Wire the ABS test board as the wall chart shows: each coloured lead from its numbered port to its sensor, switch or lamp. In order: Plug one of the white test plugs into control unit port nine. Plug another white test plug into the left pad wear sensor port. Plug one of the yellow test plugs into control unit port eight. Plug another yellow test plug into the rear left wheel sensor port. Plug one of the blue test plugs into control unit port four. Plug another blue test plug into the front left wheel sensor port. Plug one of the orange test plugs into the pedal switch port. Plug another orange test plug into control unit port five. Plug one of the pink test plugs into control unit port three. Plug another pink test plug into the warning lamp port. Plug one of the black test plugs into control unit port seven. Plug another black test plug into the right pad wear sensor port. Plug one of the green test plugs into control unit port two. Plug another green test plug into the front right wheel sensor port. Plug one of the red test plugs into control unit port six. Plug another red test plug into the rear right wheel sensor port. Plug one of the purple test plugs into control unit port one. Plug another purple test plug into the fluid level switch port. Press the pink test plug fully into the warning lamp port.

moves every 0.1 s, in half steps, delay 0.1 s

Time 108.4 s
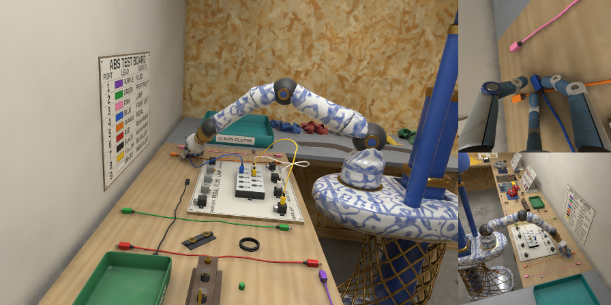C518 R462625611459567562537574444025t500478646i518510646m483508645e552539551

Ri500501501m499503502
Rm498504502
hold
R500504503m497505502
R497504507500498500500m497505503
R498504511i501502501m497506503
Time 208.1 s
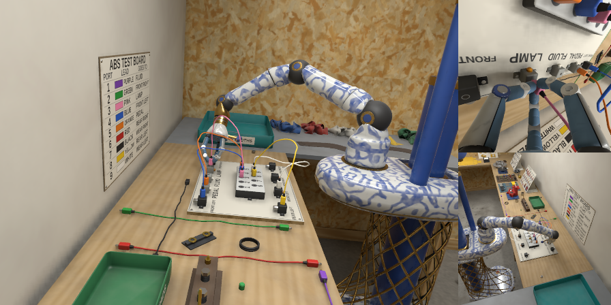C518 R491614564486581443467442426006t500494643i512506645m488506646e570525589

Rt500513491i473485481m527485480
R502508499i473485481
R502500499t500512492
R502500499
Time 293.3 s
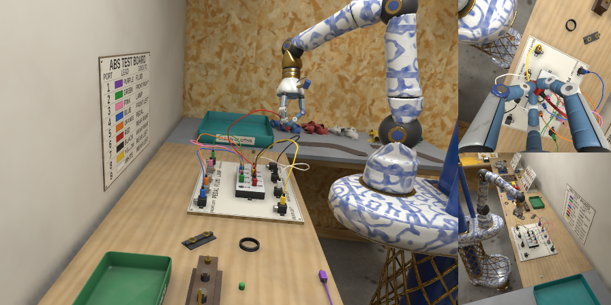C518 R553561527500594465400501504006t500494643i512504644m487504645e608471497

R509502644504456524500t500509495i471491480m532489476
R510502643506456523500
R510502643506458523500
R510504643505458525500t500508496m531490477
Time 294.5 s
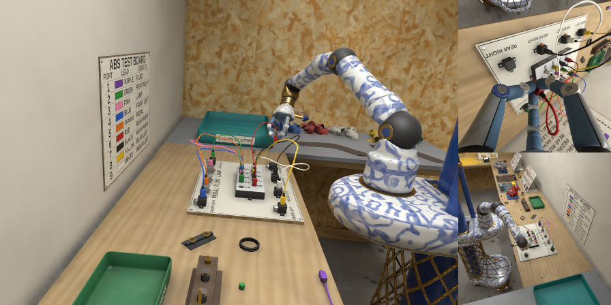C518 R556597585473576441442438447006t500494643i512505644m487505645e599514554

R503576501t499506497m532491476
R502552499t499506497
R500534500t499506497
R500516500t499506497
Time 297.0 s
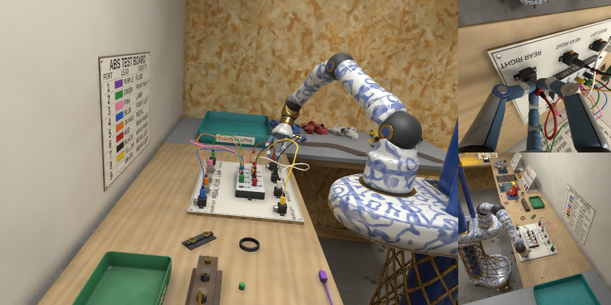C518 R556613586472584453444446438006t500493644i512505644m487505645e599514553

Rt499503498
Rt499503499i469494479
Rt499503499
Rt499503499
R499502498503500498500t499503499
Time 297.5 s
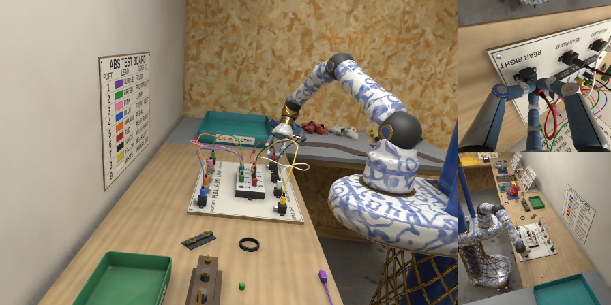C518 R556613586471584453444446438006t500493644i512505644m487505645e599514553

R499502498505500497500t499503499
R500510500t499503499
R500518500t499503499
R500524500t499503499
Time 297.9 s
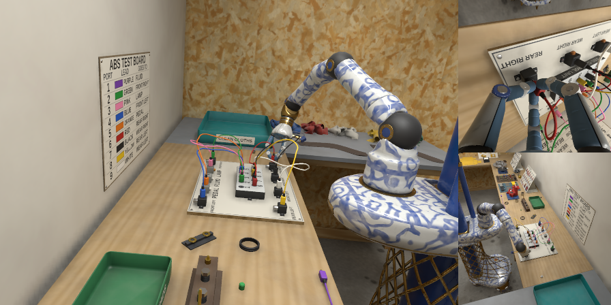C518 R556614586472585455443448436006t500494643i512506644m487506645e598513553

R499526498501500497500t499502499
R499522498t499502499
Rt500513491i475486483m526485481
R499508498
R499502498
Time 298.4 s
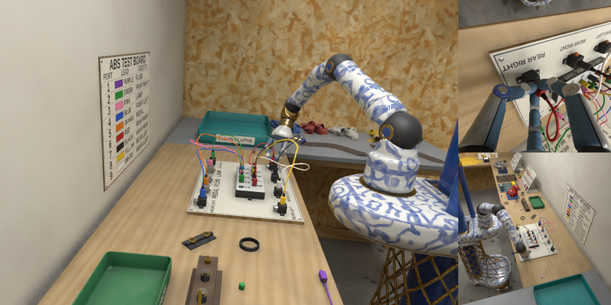C518 R556616586473585455443448436005t500497642i512506644m487507645e598514553

R499500498t500511492
Rm527486481
Ri475488483
Rm527487482
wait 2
Rt500506496i486494493m514493492
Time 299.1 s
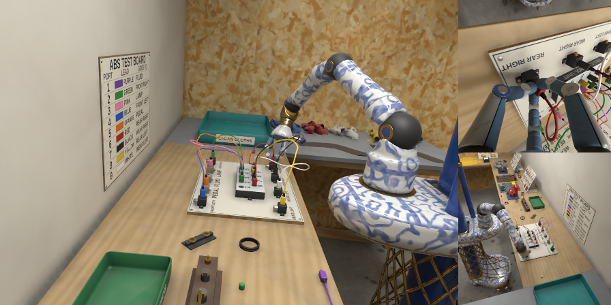C518 R556615586473585455443449436008t500494642i514506645m486507646e598514553

Rt500500499i499500500m501500500
Rt500499500i501500500m499500500
Rt500499500i501501500m499501500
Rt500498500i501501499m499501499
Rt500497500i502501499m498501499
Rt500495501i503502500m497502500
Rt500497500
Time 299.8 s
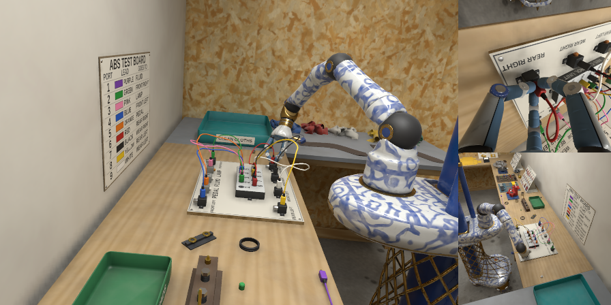C518 R556616586474585455443449436012t500492642i515506644m484507645e597514553

Rt500494502i502502501
Rt500492503i501502502m500501501
Rt500492503i501502502m500502501
Rt500491504
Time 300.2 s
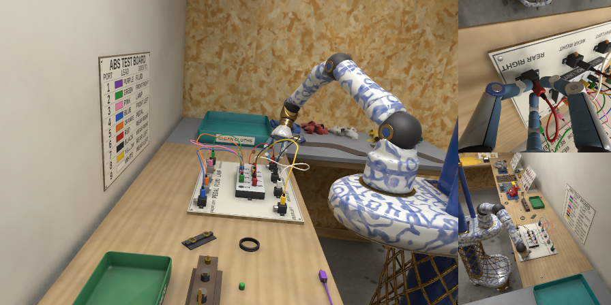C518 R556615586473585455443449436020t500487643i518509646m482509646e597514553

R505490507t500491504i500501500
R511472517t500490504
R517448525t500493502
R517428529t500499500
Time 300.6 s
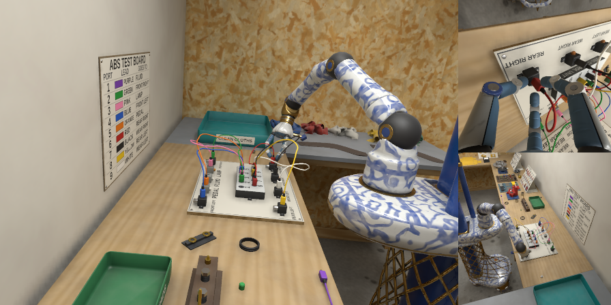C518 R558609589473585455442449436026t500477647i518510646m482510646e599512553

R516408528502498496500t500502499m499500500
R515388521508496487500
R509372506516492474500
R503366486525488459500
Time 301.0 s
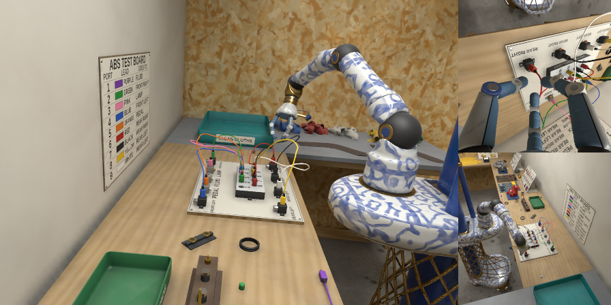C518 R562586594483590461440459431026t500479646i518510646m482510646e599502546

R497378456531486453500
R495402418534484458500
R498434387532482469500
R500468369526482482500
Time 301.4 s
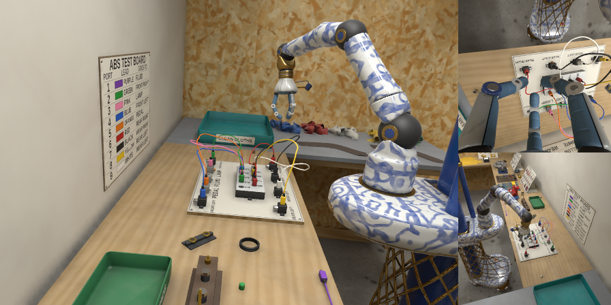C518 R562565579514598484441495419026t500479646i518510646m481510646e595483521

R500490362522484490500
R501498359522484493500
R500500357522484493500
R500500357520486491500
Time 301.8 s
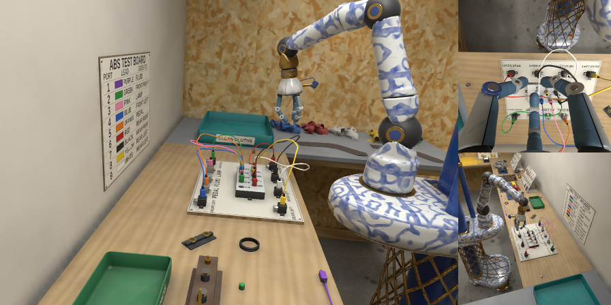C518 R562564549520598504452513414026t500479646i518510646m481510646e607471497

R500502357520486491500
R503502358520484491500
R503502358519484489500
R500502357519486489500
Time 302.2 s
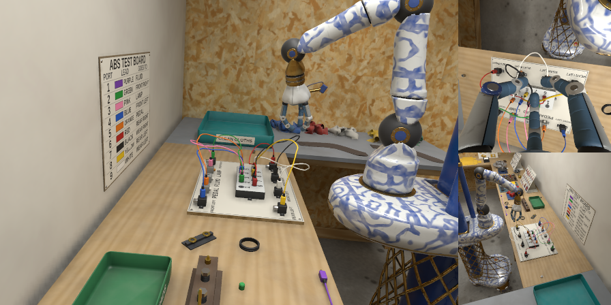C518 R563564519524594523463531412026t500479646i518510646m481510646e618468485

R499502360519486489500
R501502359518486488500
R503504358518488488500
R500506357518488488500
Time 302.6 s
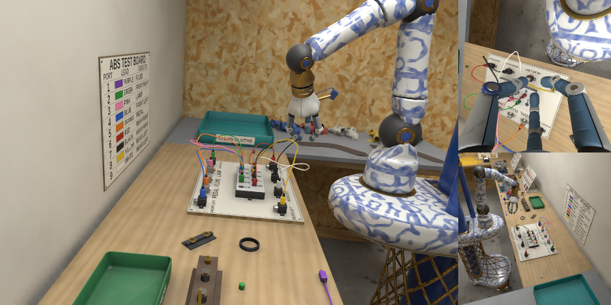C518 R563564489528587540475547416026t500479646i518510646m481510646e614469481

R501512359517486489500
R502524361516486492500
R503540365515486497500
R503556370511486502500
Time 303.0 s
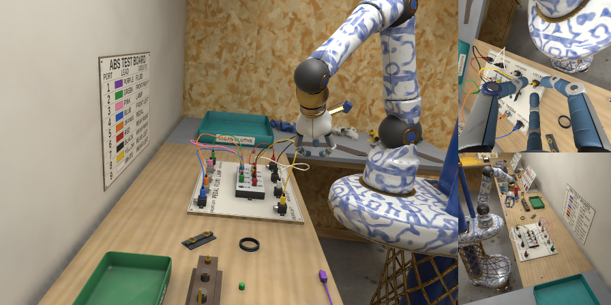C518 R563568460527579555486560421026t500479646i518510646m481510646e595474473

R505566376511484505500
R504572378510484508500
R503576380510484508500
R504576381510484508500
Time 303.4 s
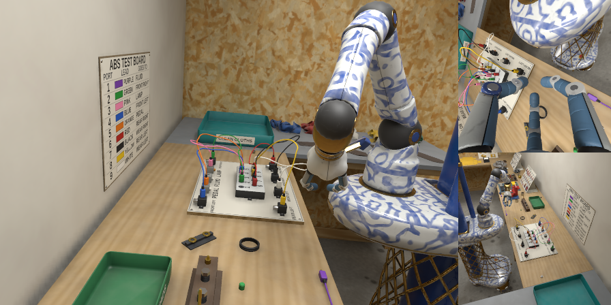C518 R563583434517574565492566426026t500479646i518510646m481510646e580488454

R507576382510484508500
R505578383510484508500
R505582397510486508500
R505586422509488506500
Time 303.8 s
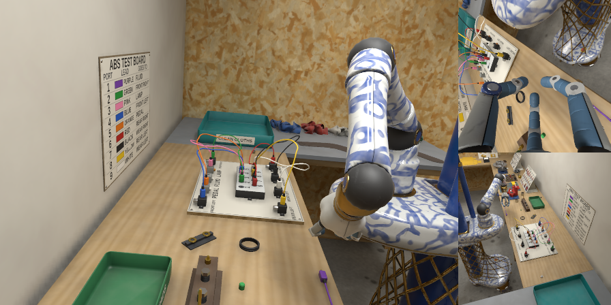C518 R564599410506569573496573432026t500479646i518510646m481510646e576510430

R505584453505492504500
R503576486
R502560506498496501500
R501542509
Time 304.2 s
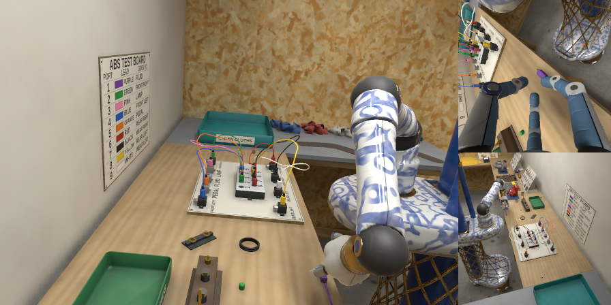C518 R564615405503566575497575434026t500479646i518510646m481510646e576524421

R502524506
R499510503
hold
hold
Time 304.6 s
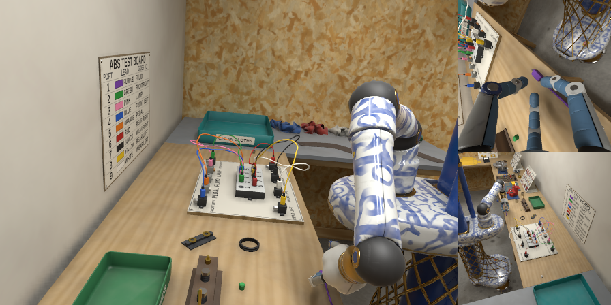C518 R564618405502567574498574433026t500479646i518510646m481510646e575525421

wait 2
R502506506
R502514513
R502520521
R502524525
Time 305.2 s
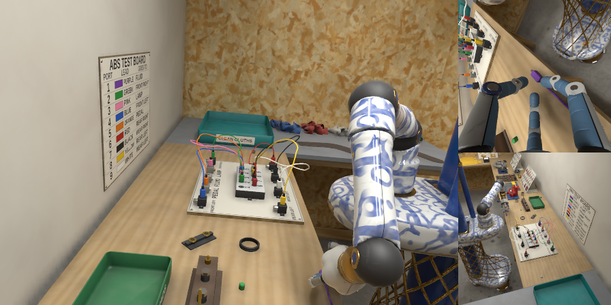C518 R565620407502567574498574433026t500479646i518510646m481510646e575525422

R502524525
R500520522
R501512516
R502508511
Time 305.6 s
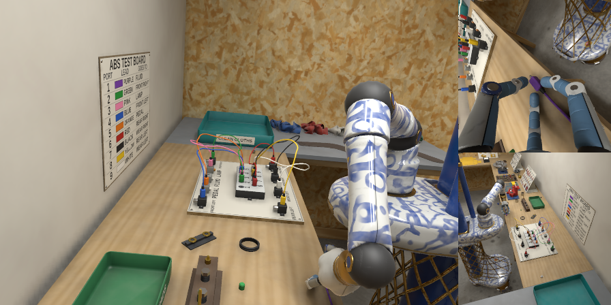C518 R565625412502567574498574433026t500479646i518510646m481510646e573525423

Ri501501501
R499502503i502502501m500502501
Ri502503501m500503501
Ri502504501
Rt500502500i499502501m502502501
Rt500504500i497500501m504500501
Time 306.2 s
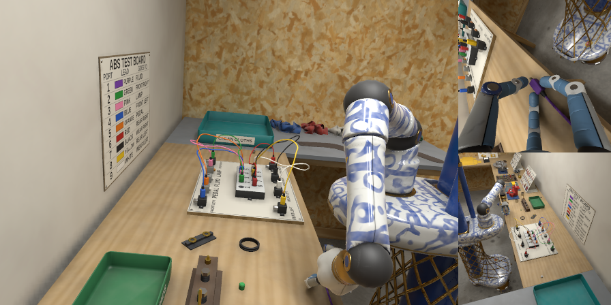C518 R565625413502567574498574433024t500479646i518509646m482509646e573525423

hold
Rt500504500i496499500m505499500
Rt500504500i496499500m505498500
Rt500504500i498501500m503500500
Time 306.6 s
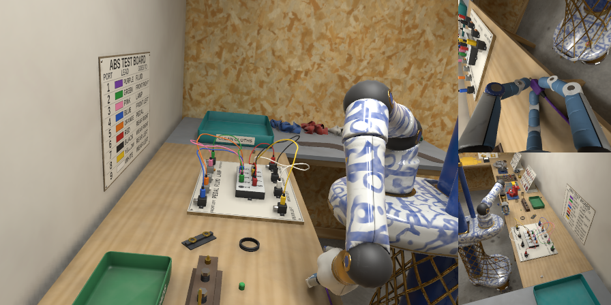C518 R565625413502567574498574433015t500485646i515507646m486507647e573525423

Rt500504500i500502500m500501499
Rt500504500m500502499
Rt500501499i496500499m505499498
Rt500507496i487494494m515493493
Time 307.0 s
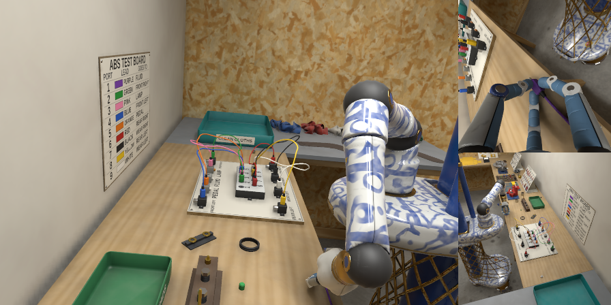C518 R565625413502567574498574433013t500489646i515507646m486507646e573525423

Rt500515491i477488486m525487485
Rt500519488i471485480m529485479
Rt500517489i471487479
Rt500516490i472488480
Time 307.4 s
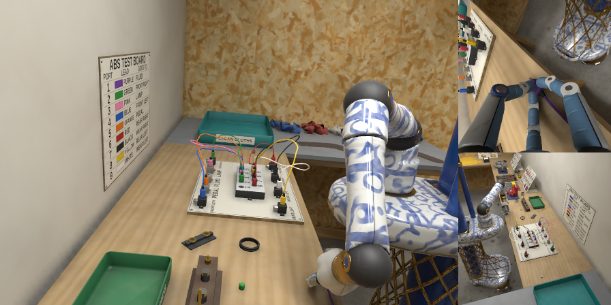C518 R565625413502567574498574433006t500492644i513504645m489504645e573525423

Ri472489480
hold
Ri471489480m529488479
R500496500
R500478500
R501454504499500498500
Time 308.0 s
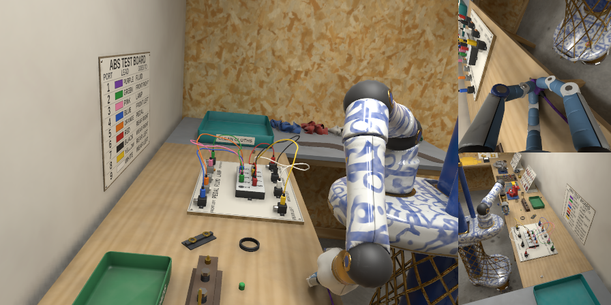C518 R565624413502567574498574433006t500493643i513504645m489504645e573524423

R502432521494500495500t500514491
R501420540489498491500e493414565
R501412569483494485500e495394595
R503408590477492480500
